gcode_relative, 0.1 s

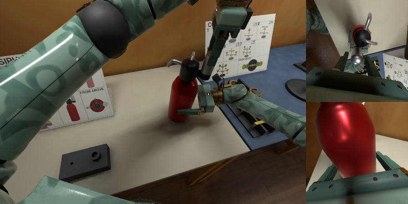R 504 -4 981, -15 97 -21, 99 15 -1, 110. L 500 -61 1192, -1 0 -100, 100 -1 -1, 50. Base. Camera 132 18 1397, 62 15 -77, 24 -97 0

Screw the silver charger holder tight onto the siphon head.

T1 G91 G1 X1.5 Y-13.1 Z3.0
T2 G91 G1 X-0.7 Y1.5 Z15.2
